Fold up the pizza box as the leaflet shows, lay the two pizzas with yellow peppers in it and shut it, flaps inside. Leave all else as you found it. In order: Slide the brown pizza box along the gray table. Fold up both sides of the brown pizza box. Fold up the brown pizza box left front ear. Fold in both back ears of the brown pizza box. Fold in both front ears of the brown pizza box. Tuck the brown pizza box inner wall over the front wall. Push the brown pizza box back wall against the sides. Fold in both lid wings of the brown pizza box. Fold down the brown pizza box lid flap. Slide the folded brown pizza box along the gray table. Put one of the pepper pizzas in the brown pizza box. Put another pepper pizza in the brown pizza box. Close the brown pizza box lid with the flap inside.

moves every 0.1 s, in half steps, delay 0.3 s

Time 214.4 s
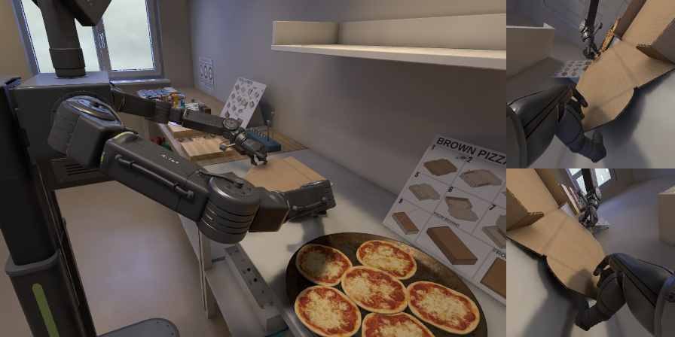C523 R543620452525586545482458589031t513509591i513570591m505536562r492534556l482533550e487571364 L508620531550585488447542574032t513491591i513430592m505464562r492466555l482467550e405572547

R493522512458500492500 L504522488534500523500
R497524507455500489500 L502524492538500528500
R496524505453500490500 L503526493538500528500
R496524505453500490500i500500501 L502524492539500530500
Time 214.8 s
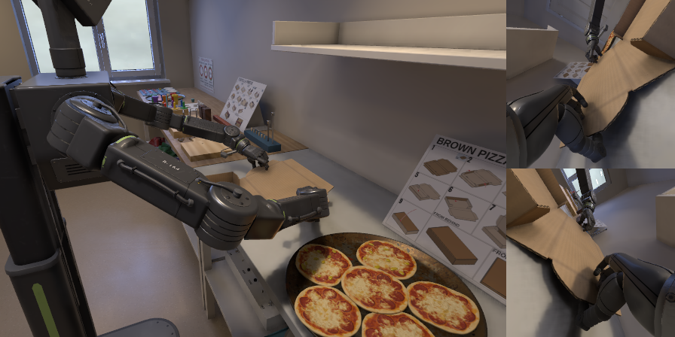C523 R541623456526586543481461590031t513509591i513570591m505536562r492534556l482533550e488571366 L510623527549587490446539575032t513491591i513430592m505464562r492466555l482467550e407572546

R494516509453500490500 L503518491540500528500t499499500
R493508512453500490500t499501499 L504508488540500528500
R492502513452500489500 L504502485540500528500t498498500
R491496516450500490500i499503502 L503496483542500530500e565438464
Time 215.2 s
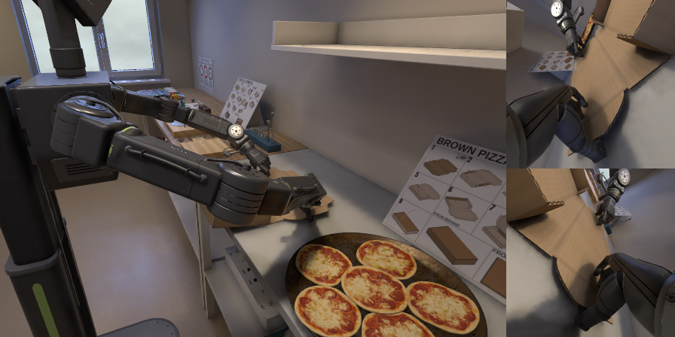C523 R541628456531593519480487597032t513508592i513569591m505536562r492534556l482533550e493562371 L510628526535593510442513580032t514492591i513431591m505464562r492466555l482467550e414563546

R487494520450500490500i499504503 L505494478542502530500i500497503e573446454
R485494524453500490500t497503499i499506503e506454592 L508494473539502530500t497497499e570454446
R482494531463500491500i499508503 L511496466530500523500i499494503
R481498537475500495500t496504498i498510503 L513498462520500516500t497496498i499491504
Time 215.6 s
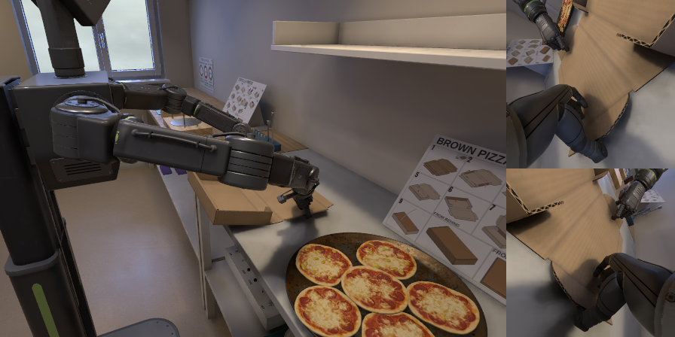C523 R541628457536593494480514597031t515507592i513566590m505536562r492534556l482533550e496551381 L511628525520593531442486580032t514493592i513433589m505464562r492466555l482467550e423553543

R480502539493500500500i498512503 L515502461505500504500t496496498i498489504
R482506538507500503500i498512503 L517506460492500496500t497496497i499488503
R483510535523498506500i498513502 L515512464481500486500i498488502
R485516532534498508500t498504498i498513502 L514516467472502480500t497496497i498487502
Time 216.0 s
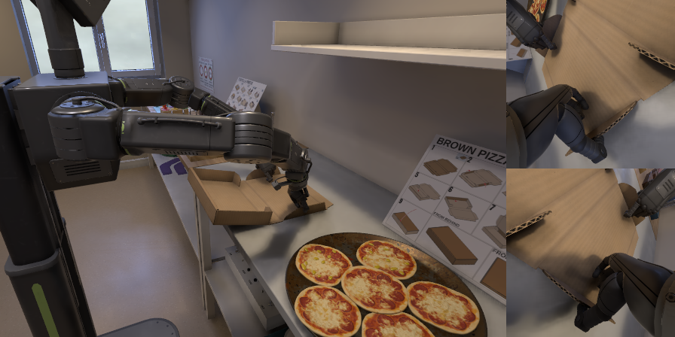C523 R539627460541588475481535592031t513507592i513564591m505536562r492534556l482533550e497545393 L512626522508588547445465576030t513493592i514436590m505464562r492466555l482467550e433547536

R488518525542498508500t499504497 L510518475466502477500t498496498i499488502
R491520518543500510500i499511501 L508520480465502475500
R495520511533500507500t501503498i499509501 L505520489472500480500t501498499i499490501
R499512503521500506500t502501499 L502514496481500486500t502499499
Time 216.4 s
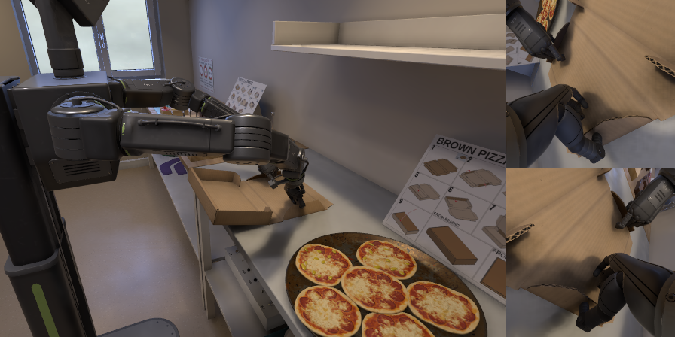C523 R536627467538592487480521596032t511508591i513570592m505536562r492534556l482533550e497549391 L515627516516592537443478579031t510491591i513431592m505464562r492466555l482467550e431551537

R506486487512500504500t502499499i499504501 L493488512488500493500t503500500
R512458468508500504500t503498500i500503501e501484458 L485458529492500496500t504501500i500495501
R520436451511500502500t503497500i501496500 L476436547491500494500t503502500i500502500
R517424443516500502500t502497500i501493499 L472424552487500492500t503503500i501507499
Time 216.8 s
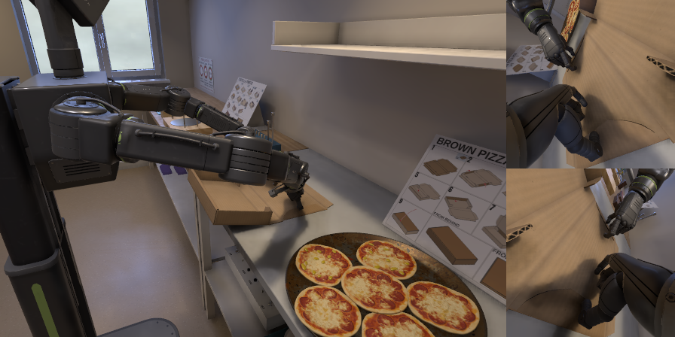C523 R535628469535594504479503598031t510512590i512575592m505536562r492534556l482533550e496554386 L516628514527594523442497581030t509488590i512427592m505464562r492466555l482467550e427556539

R514420452514500503500t501497500i501493498 L474420544490500492500t501503501i501508499e456478534
R510422467t500498501 L483422528t500502501e472470523
R506446484i500498500 L492446513e491472511
Ri500499500 L496472505498500501500
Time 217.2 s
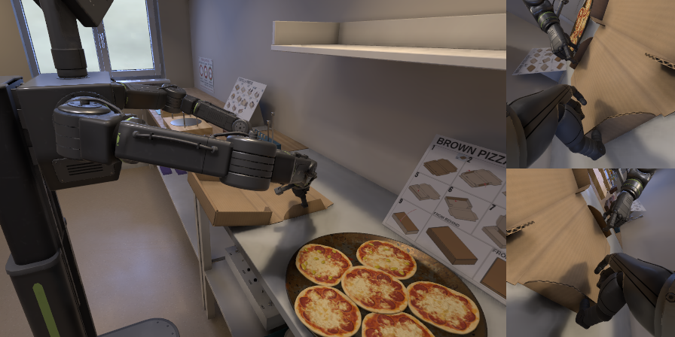C523 R539620463533594510479497598032t513511590i512575593m505536562r492534556l482533550e496551376 L513620520530594518442503581032t513489590i512424593m505464562r492466555l482467550e419554546

R499492498
hold
hold
hold
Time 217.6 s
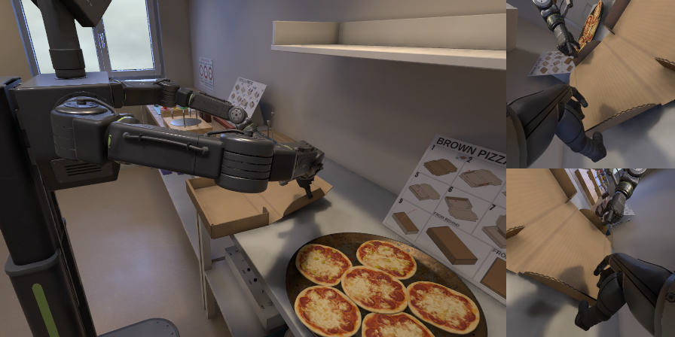C523 R540610459532594513480493598032t513509591i513570592m505536562r492534556l482533550e495548370 L511610524532594515442506581031t513491591i513430592m505464562r492466555l482467550e415549549

hold
R497498499
L499500498
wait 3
Rt503502501i500502501m500500501
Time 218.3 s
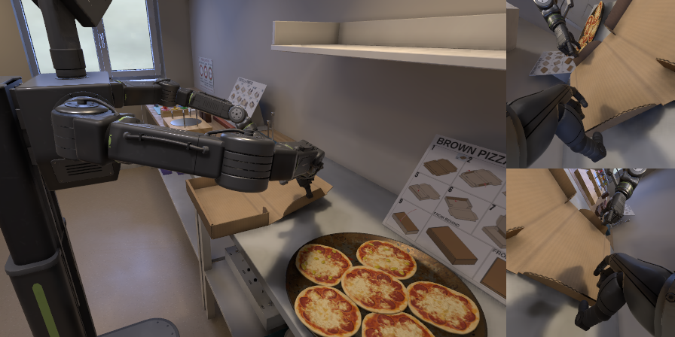C523 R540610459532594513480493598032t513509591i513570591m505536562r492534556l482533550e495548370 L511610524531594515442506581031t513491591i513430592m505464562r492466555l482467550e415549549

Rt524514503i500515504m500499512r500500504l500500501
Rt541532497i503532502m498524538r498508529l500499511
Rt543549485i506540495m498568537r495543545l494518534
Rt524558472i509535487m499587514r493580527l486554532
Rt500552470m501569491r494581500l482566513
Rt487534480i505509492r498552481l487553492
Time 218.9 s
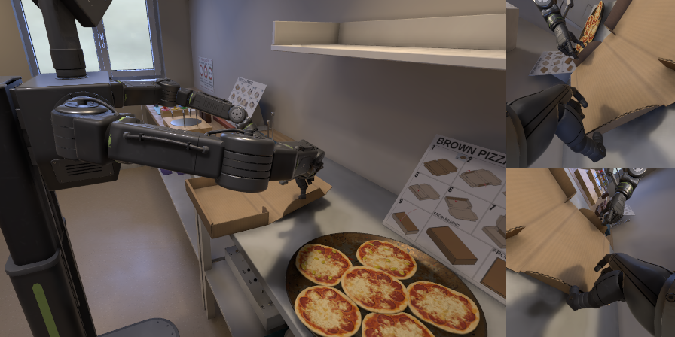C523 R540610459532594513480493598029t543526594i513592596m504543588r492534572l482531556e495548370 L511610524531594515442506581031t513491591i513430592m505464562r492466555l482467550e415549549

Rt487515492i502500499r500516489l495523488
Rt493504500i500486509m500494504l500507495
Rt500498503i498465512m500473510r502484510l502494504
Rt503496504i498458505m500456507r503463511l505478508
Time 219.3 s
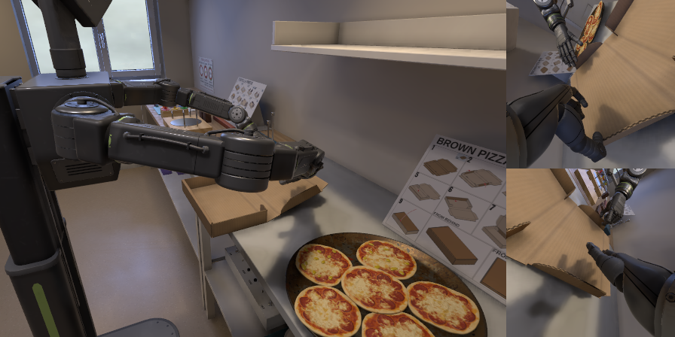C523 R540610459532594513480493598025t554584562i522619583m504623591r485618585l465596577e495548370 L511610524531594515442506581031t513491591i513430592m505464562r492466555l482467550e415549549

Rt504496503i498464497m500457498r503454503l506466504
Rt503497501i499481495r502462495l506467497
Ri499492497
Rt501499501i500497498m500496498
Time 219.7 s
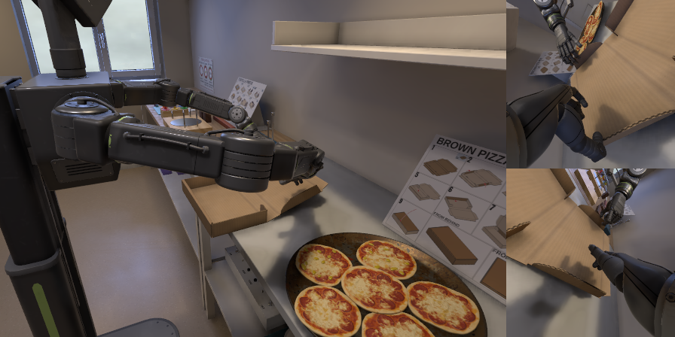C523 R540610459532594513480493598000t552583565i520581593m504590601r487594596l469585582e495548370 L511610524531594515442506581031t513491591i513430592m505464562r492466555l482467550e415549549

Ri500498499l500497498
R498492508504506502500t500499501 L498494494500498500500
R497482524509518506500l500499499 L500490486499496503500
R498474540514530510500 L503484479499494503500
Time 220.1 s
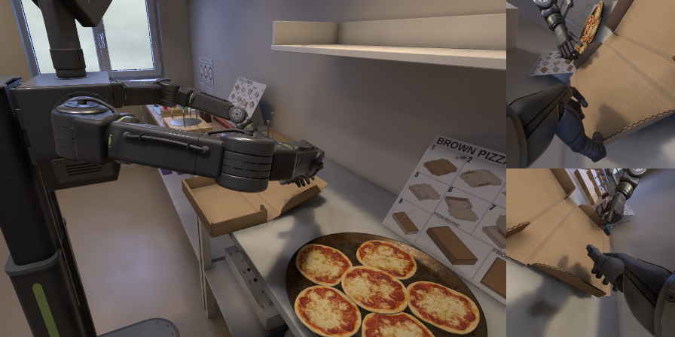C523 R540610459532594513480493598000t555581566i519568588m504572594r489566589l473559577e495548370 L511610524531594515442506581031t513491591i513430592m505464562r492466555l482467550e415549549

R498472547515536512500 L504482473499492506500
R500474550516538513500e508464541 L505482471499492506500e516488492
R501476552516538513500 L506484470499492506500e521484488
R504478553518538512500 L506486470498492504500e523480487
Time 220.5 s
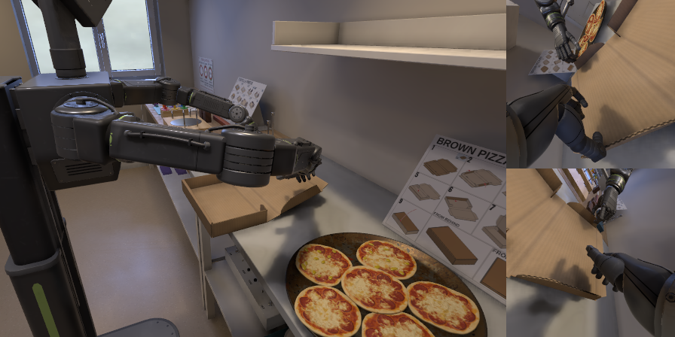C523 R540607463530594514491488599000t554580567i519567588m504571594r489566589l473558576e496546372 L512608522529594515440506579031t513491591i513430592m505464562r492466555l482467550e416548549

R505480554518536512500e505468554 L506488470498492504500e524480486
R505484554519536514500e503494548 L508490468499492506500
R508488555517536515500e502522539 L508494468499492506500
R511494553517538515500 L511498469499492506500
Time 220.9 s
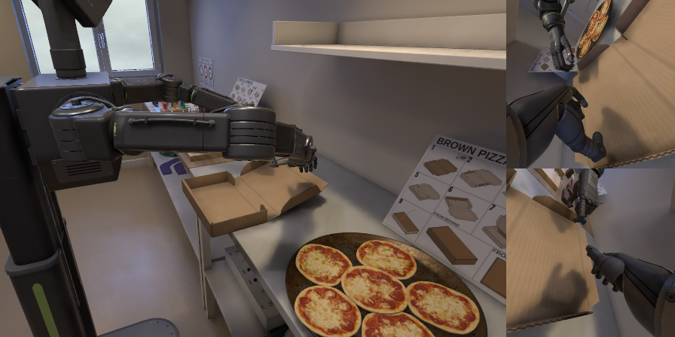C523 R541603473526595518517478596000t554580567i519567588m504571594r489566589l474558576e497537381 L513606516525595516435505576031t513491591i513430592m505464562r492466555l482467550e420543547

R517500551516538513500 L511504469499492506500
R520506549518538512500 L510510472499492506500
R522512548518538512500 L510516475499492506500
R524518544518540512500 L510520479498492504500
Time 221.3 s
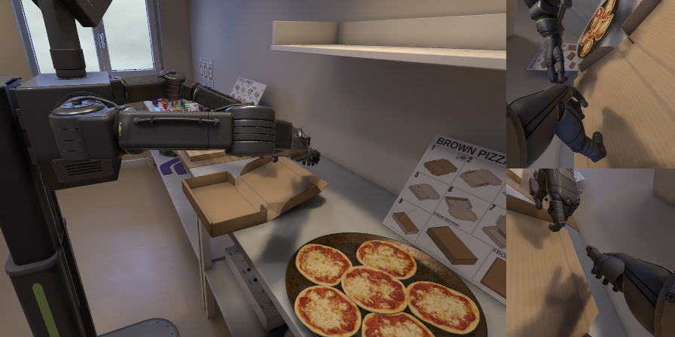C523 R543602482522595521537472589000t554580567i519567588m504571594r489566589l474558576e497540386 L515605512522596516432503573031t513491591i513430592m505464562r492466555l482467550e422541545

R526524543518540512500 L509524482498492504500
R527528537518538512500 L507526486497492507500
R529532533518538512500 L507528488499492506500
R524540525515532512500 L504530492498492504500
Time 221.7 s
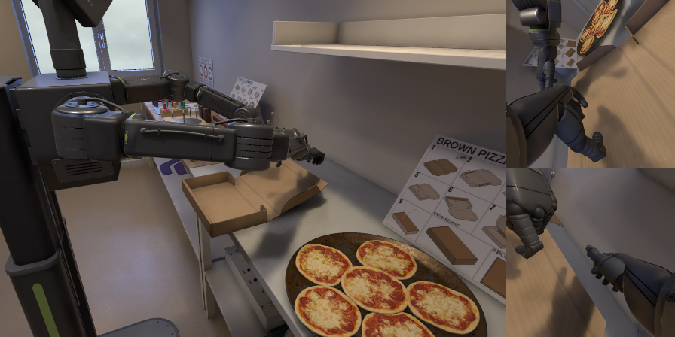C523 R547604491520595526558467575000t554580567i519567588m504571594r489566589l474558576e497549394 L517608508518597516428502570031t513491591i513430592m505464562r492466555l482467550e427542542

R513552513 L502532496
R502562503 L499534498
R499566498 L498534497
R488556493e486532514 L498526497
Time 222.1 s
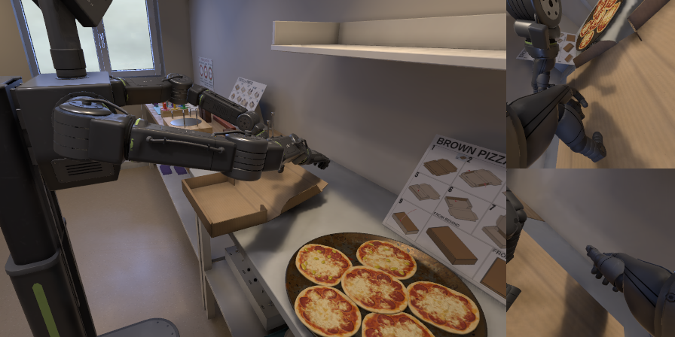C523 R552610497519593531574466558000t554580567i519567588m504571594r489566589l474558576e494558403 L518613506514598516425500566031t513491591i513430592m505464562r492466555l482467550e430544539

R473534484e497524488 L498516497
R466522482e501518473 L497516499
R473522484 L496530498e509518489
R484536491 L496548498
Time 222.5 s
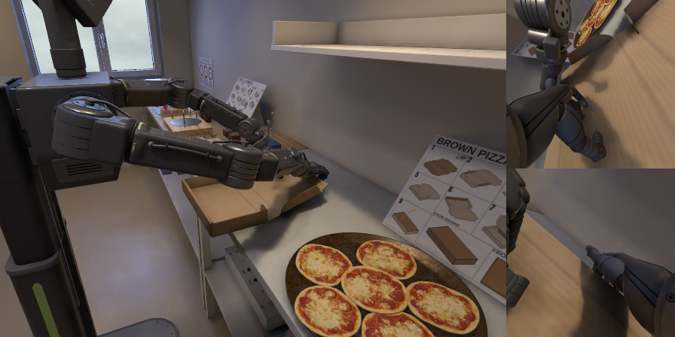C523 R552620497518593531575466557000t554580567i519567588m504571594r489566589l474558576e491565407 L519619506514598515425500566031t513491591i513430592m505464562r492466555l482467550e430548538

R493550497 L497560499
R494548499 L497558499501500502500
R494524499 L497546499i499497502
R488498496 L497532499t500501500
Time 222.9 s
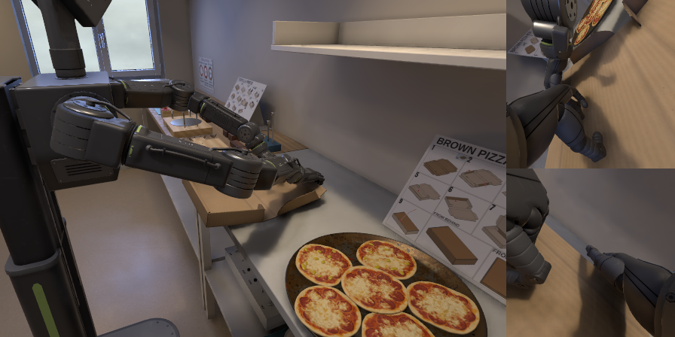C523 R548627494518593531575466556000t554580567i519568589m504571594r489566589l473558577e490569404 L519625506514598515425501566030t513491591i513432590m505464562r492466555l482467550e431551536

R481480493i500499499l500499499 Li499497501
R477478491
R473482489l501498499 Li499496502
R471488488i501498498l501497499
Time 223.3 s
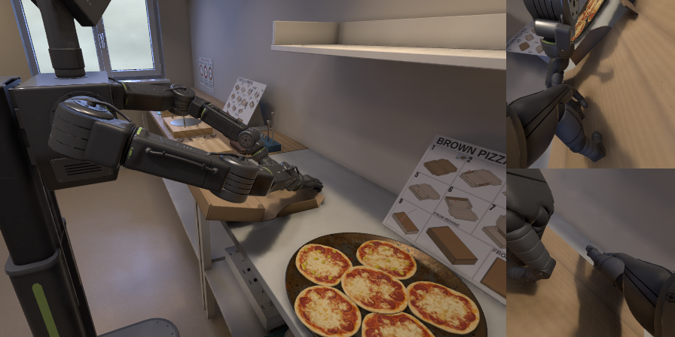C523 R547630494518593531576466556000t554580567i519568589m504571594r489566589l473559577e488572405 L519629506514598516425500566030t512490591i513432591m505464562r492466555l482467550e432554535

R468494485i501497498
R467500486l501496499 Li499495503
R470506487i500495499 Lt501502501
R472512487l501496499
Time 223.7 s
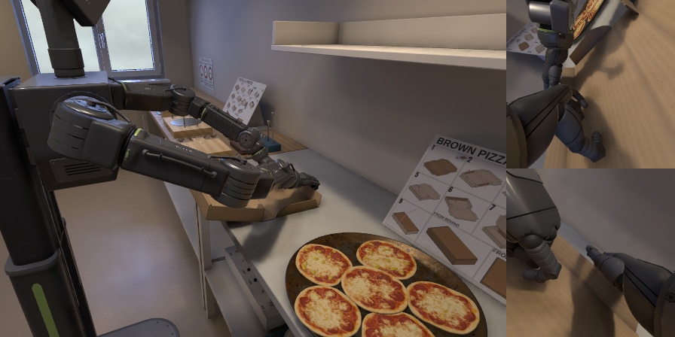C523 R543628492518593531575466556000t554580567i519570588m504571594r489566589l473560577e489572399 L519629506513598516425500566030t512490591i513432590m505464562r492466555l482467550e432554535

R475518488i500495500l500496499 Li499494503
R479522490i500495500
R486520493i500494500 Li499493503
R499504498
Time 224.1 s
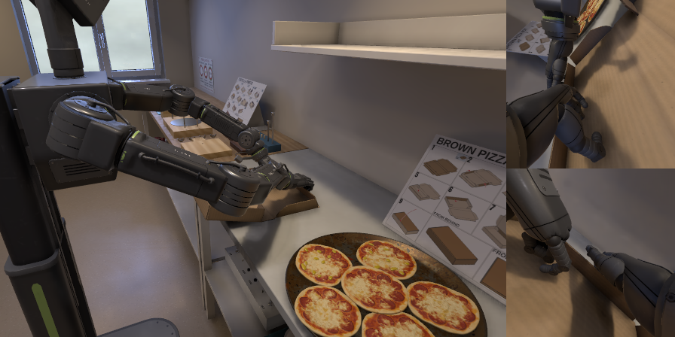C523 R538628489519593531575466556000t554580567i520570587m504571594r489566589l474558576e489574394 L519629506514598516425500566030t512491591i513432591m505464562r492466555l482467550e432554534

R514478507i500494500l500498500e511476509
R528448513 L497510502i499492503
R530422513l500500501 L497488502t502503501
R517402508l500502501 L498454501
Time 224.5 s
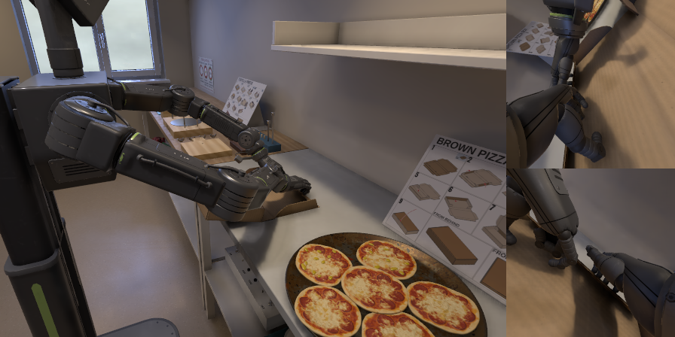C523 R536629489519593531575465556000t554580567i520568588m504571594r489566589l474556576e488575393 L519629506514598515425500566030t512491591i513432591m505464562r492466555l482467550e432554534

R496388498i499500500 L499414498t501502500i499493501e492442517
R479398490i500503500l500502500 L496404498t499499500i500502499
R481434489i500504500 L492434496t499498499i501505498
R488472493500500500500 Li501506498
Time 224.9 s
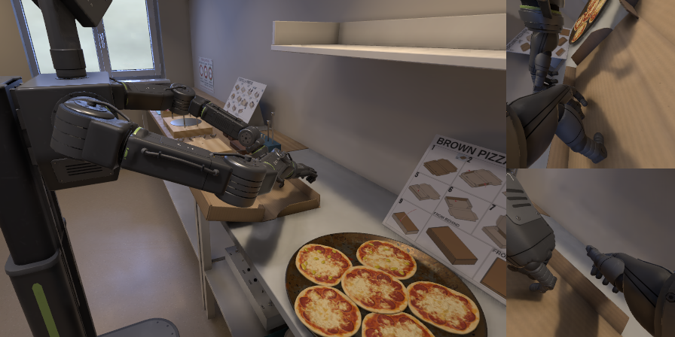C523 R541614491519593531575466556000t554580567i520563588m504571594r489565589l474556577e493565393 L519623506513598515425500566036t514493592i512424594m505464562r492466555l482467550e431550537

hold
L500500500
hold
hold
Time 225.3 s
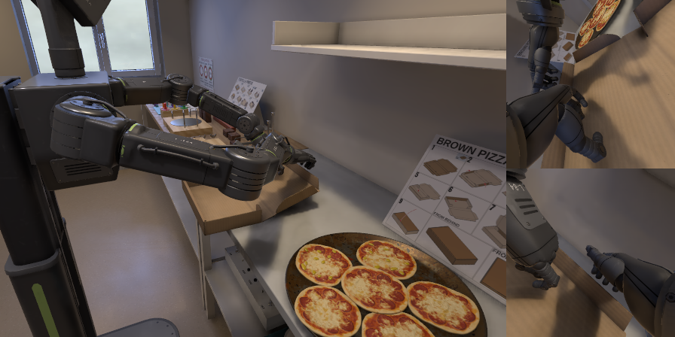C523 R538605489519593531575466556000t554580567i520567588m504571594r489565589l474557577e494562390 L518615506514598516425500566032t513491591i513429592m505464562r492466555l482467550e430545538

hold
L496496498
L496496498
hold
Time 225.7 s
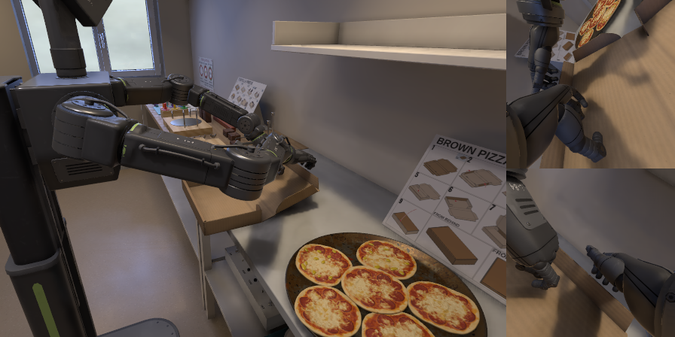C523 R539606490519593531575466556000t554580567i520567588m504571594r489565589l474557577e494562390 L518615506513598516425500566031t513491591i513430591m505464562r492466555l482467550e430544538

hold
hold
R477490477493488497500e506480477 L471488500503504501500
R459482455485476496500e509464448 L449474503504506502500
R442476438479466494500e511450433 L428464504504508502500
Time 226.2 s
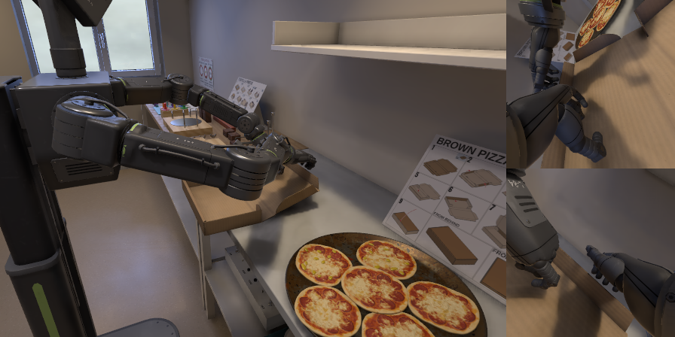C523 R539606490519593531575466556000t554580567i520567588m504571594r489565589l474557577e494562390 L518614506513598516425500566031t513491591i513430591m505464562r492466555l482467550e430544538

R436474432479462494500e507448431 L422462506503508505500
R436476432478462495500 L420464505503508505500
R436478432478462495500 L421466507503508505500
R436482432478462495500 L421470507505508504500
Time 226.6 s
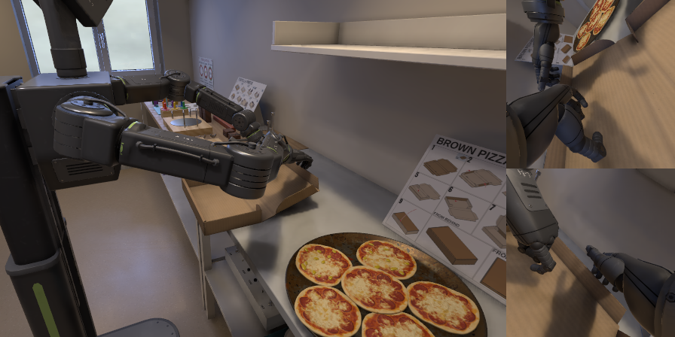C523 R534604484518595527568468566000t554580567i520567588m504571594r489565589l474557577e495557383 L512611507513598517427498568031t513491591i513430591m505464562r492466555l482467550e426540542

R436482432478462495500 L421470507505508504500e447472528
R436484432478462495500 L420472505504508507500
R435486430478462495500 L417474505504508507500
R433490432478462495500 L417478505503508505500
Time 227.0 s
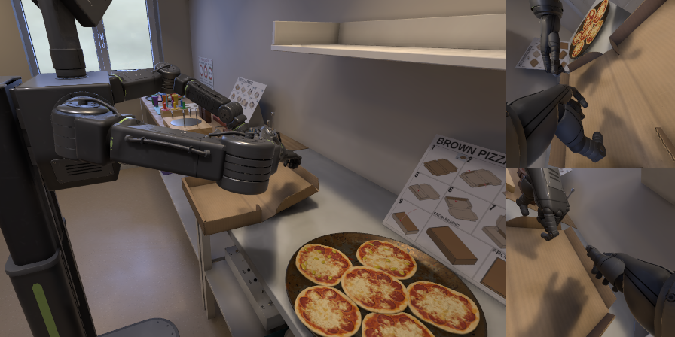C523 R522600471516597518548476585000t554580567i520567588m504571594r489565589l474557577e495547368 L497605508512597519430495572031t513491591i513430591m505464562r492466555l482467550e413534550

R433492432476462497500 L417482505503508505500
R433496432476462497500e481464457 L417486505503508505500
R433500432478462495500e481466457 L415492506506508506500e437494518
R433506432478462495500 L415496506506508506500e436494516
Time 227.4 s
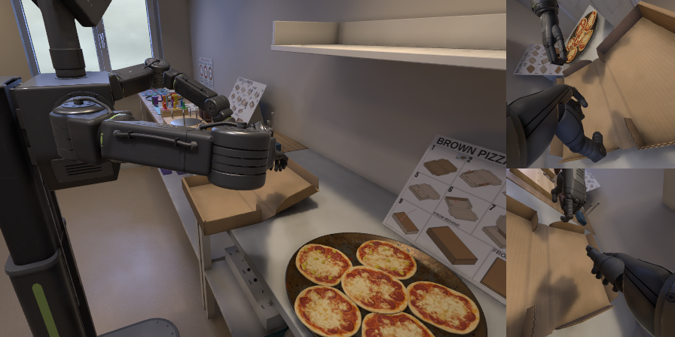C523 R512598461516598510530485594000t554580567i520567588m504571594r489565589l474557577e493542361 L485601509511597521433492574031t513491591i513430591m505464562r492466555l482467550e406531554

R433510432478462495500 L416502503504508507500
R434520433477462494500 L417512502503508505500
R436528437477462494500 L419524501503508505500
R439540440475462495500 L425536502505508504500
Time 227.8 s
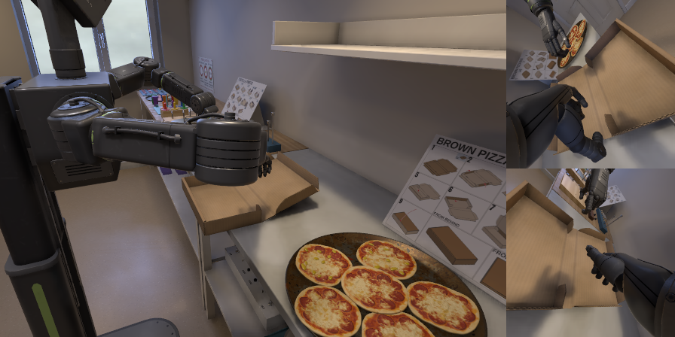C523 R501598449518598501508497600000t554580567i520567588m504571594r489565589l474557577e489537353 L471599510510597523437488577031t513491591i513430591m505464562r492466555l482467550e394530557

R446546447478464495500 L432540499505508504500
R463536462484474498500 L454532499503506505500
R480520480
R493506493
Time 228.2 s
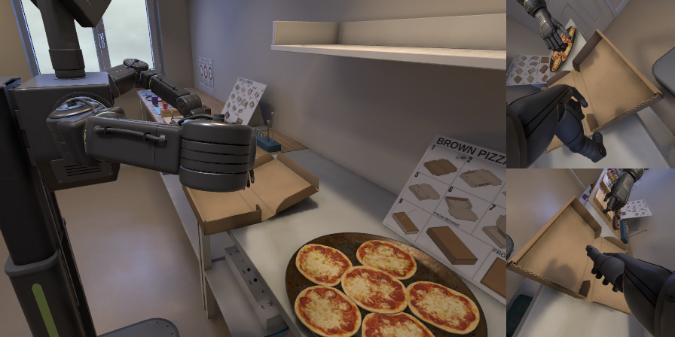C523 R489603437523597492483512598000t554580567i520567588m504571594r489565589l474557577e486537346 L456603511509596525442484580031t513491591i513430591m505464562r492466555l482467550e381534559

hold
hold
hold
hold
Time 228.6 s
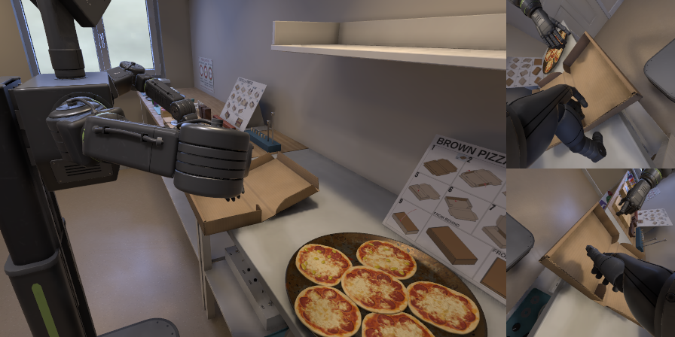C523 R486607433525596489475517595000t554580567i520567588m504571594r489565589l474557577e485537346 L452607511507596526444483581031t513491591i513430591m505464562r492466555l482467550e380535560

hold
L500500500
hold
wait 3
Lt500501503i500498504m500500503
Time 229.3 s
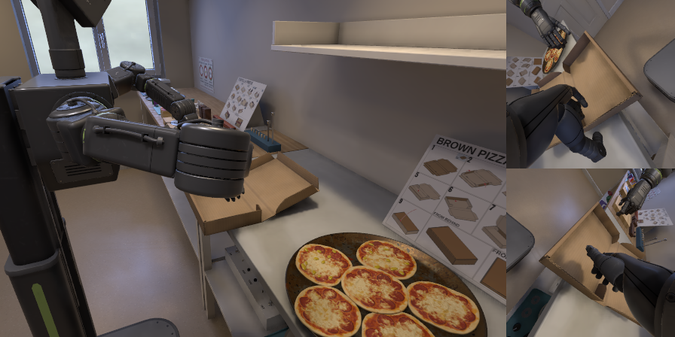C523 R486607433524596489475517595000t554580567i520567588m504571594r489565589l474557577e485537346 L452607511507596526444482581031t513491591i513430591m505464562r492466555l482467550e380535560

Lt502506509i502491511m499497519
Lt500513512i502485512m499478536
Lt498516509i504484508m500456538
Lt500513505i505493504m501454525
Lt500508501i502496501
Lt500503500i503499500m501482501
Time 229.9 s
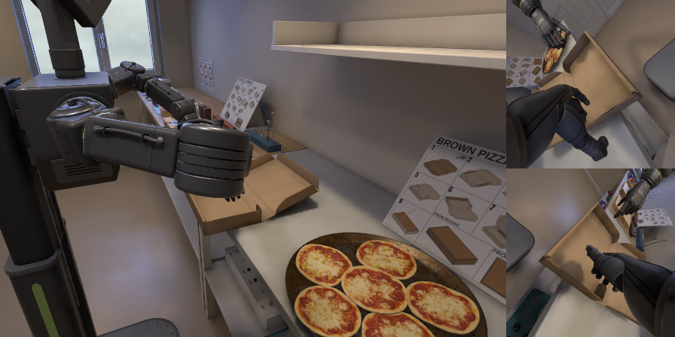C523 R486607433524596489475517595000t554580567i520567588m504571594r489565589l474557577e485537346 L452607511507596526444482581059t513503603i515415604m504447597r492466555l482467550e380535560

hold
hold
Rt501499501i500501502
Rt509485510i500505509m500502502r500497499
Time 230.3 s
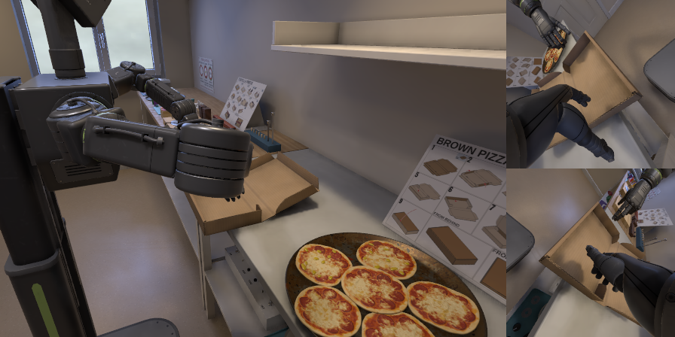C523 R486607433524596489475517595000t554580567i520567588m504571594r489565589l474557577e485537346 L452607511507596526444482581080t513510603i518412605m505413606r492466555l482467550e380535560

Rt507459526i500513516m500506506r501485493l501494498
Rt486434536i500520514m501511509r502475483l504483490
Rt457425528m501516509r503473472l507477482
Rt455447515r502482475l506482478
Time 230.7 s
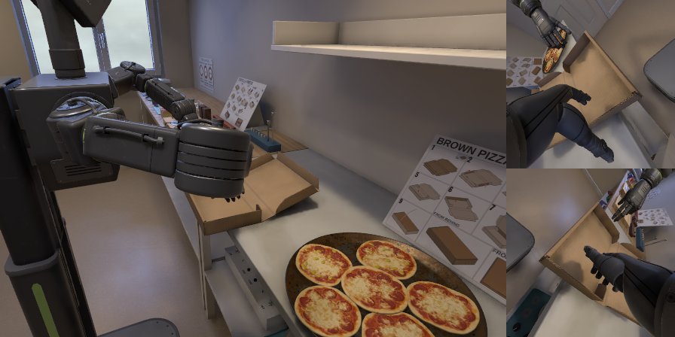C523 R486607433524596489475517595000t559574572i520571593m504572595r489564588l474557577e485537346 L452607511507596526444482581080t513510603i519411604m506410606r492466555l482467550e380535560

Rt469467501i500501500r501492485l504490484
Rm500502501r500499494l504498492
Rt492493498r500499496l502500496
R499516496l502500497 L497518502
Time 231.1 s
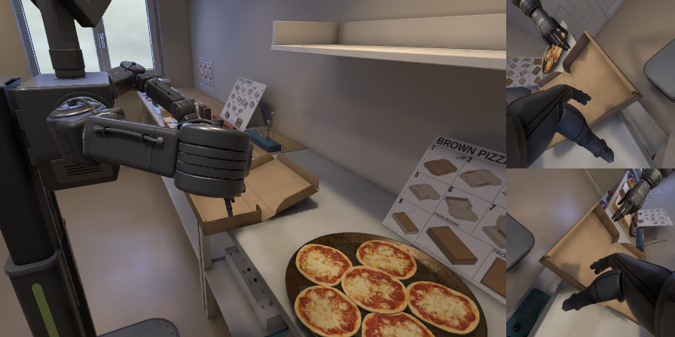C523 R486607433524596489475517595077t524499606i520589604m505588605r491535561l480534557e485537346 L452607511507596526444482581080t513510603i519411604m506410606r492466555l482467550e380535560

R502554489 L493554512
R506574479e503524501 L490574521e497536502
R509562470e493520490 L485560529e485528503
R511532469 L485532532e477518501
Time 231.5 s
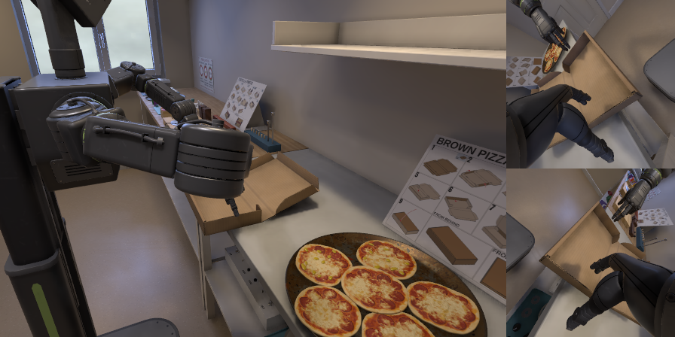C523 R486608433524596489475517595081t513490603i520589604m505589605r491534556l482533551e485538346 L452608511507596526444482581080t513510603i519411604m506410606r492466555l482467550e380535560

R507510471 L486510526
R511502481 L497502517
R523498495 L514498510
R545498506 L535498510
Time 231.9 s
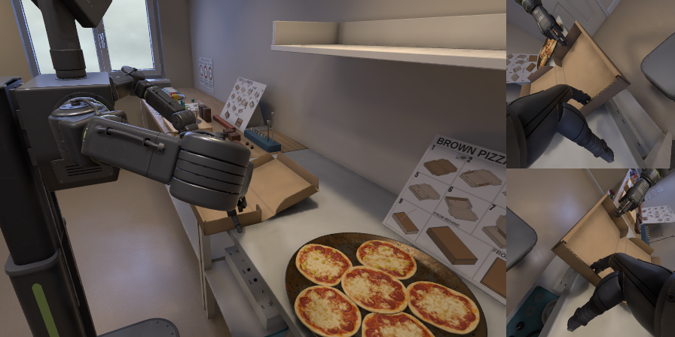C523 R488618429524596489475517595081t513490603i520589604m505589606r491533555l482533550e485541344 L450618516507596526444483581080t513510603i519411604m506410606r492466555l482467550e378540560

R567500514 L558500515i500502501m500501500
R581500518 L573500516
R589498518i500497501 L580498516i500503501m499502500
R583498517 L575498515
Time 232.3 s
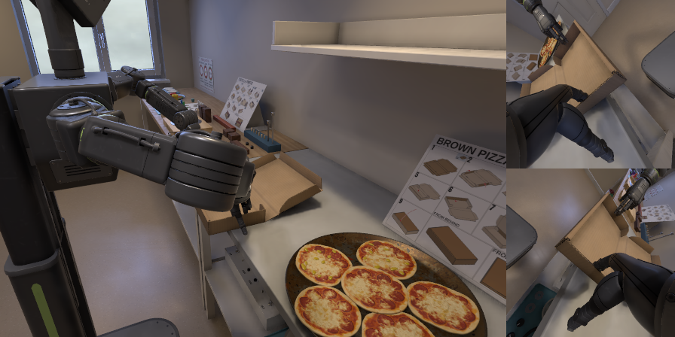C523 R493618428524596489475517595081t513490603i520591604m505590605r491533555l482533550e484541343 L453618519507596526444483581080t513510603i520409604m506409605r492466555l482467550e379540560

R570498516m501499500 L564498513i500504502m499502500
R550498510i500497501m501498500 L544498509i500503501m500503500e544496490
R528498506
R509496506 L511496498i500503501
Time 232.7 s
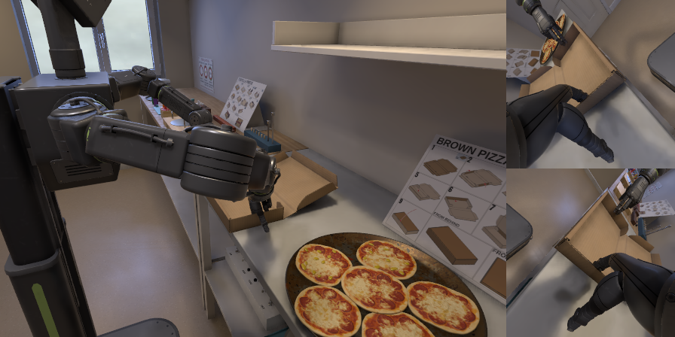C523 R507618431524596489475517595081t513489603i520590604m505591605r491533555l482533550e487540349 L466618521507596526444482581080t513510603i520410604m505409605r492466555l482467550e390539559

R494494513i499496501 L507496486m500501500
R487480520m499497500 L509480477m500499500
R485452524e506476513 L508454473e511494495
R493434514500506500500i500502500m499500500e498468501 L506434484499494498500i500497499e494470502
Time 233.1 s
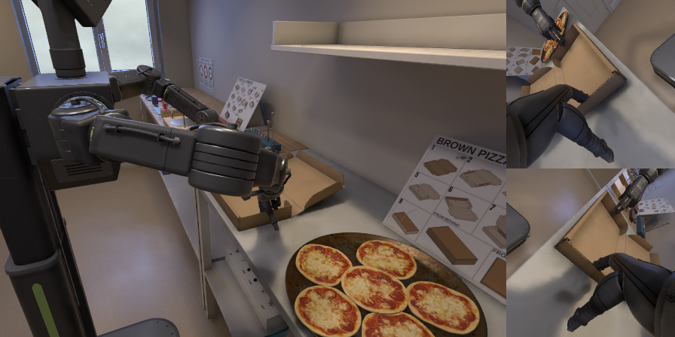C523 R512618433524596489475517595081t513489603i520589604m506590605r491533555l482533550e489540352 L471618522507596526444482581080t513510603i520413605m505412605r492466555l482467550e396539557

R504432495503520501500m500501500e490470481 L496430505496482498500i500496499
R520442480506532501500e484480472 L494438516495470496500
R533450481508540502500m500501500e486486476 L502444513493464497500
R542456494509544503500e493486490 L517450496493462497500
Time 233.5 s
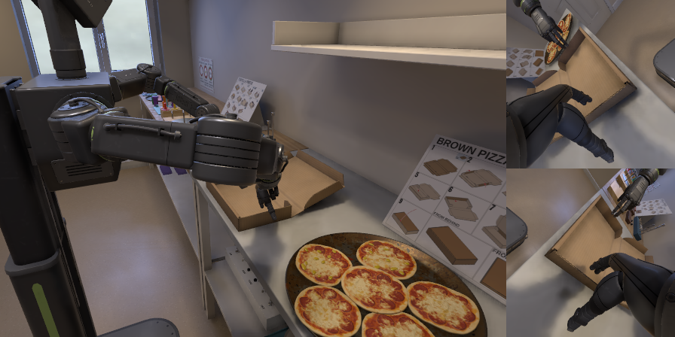C523 R511610436524596489477517596081t513489603i520588605m505588605r491533555l482533550e489537353 L473610519507596526442483580080t513510603i520414605m505411605r492466555l482467550e396537557

R548462511509544503500 L531460477492462496500
R549470527508544504500 L538472463492460496500
R547478538507544503500 L538482453492460496500
R543484546508544502500 L539486450492460496500
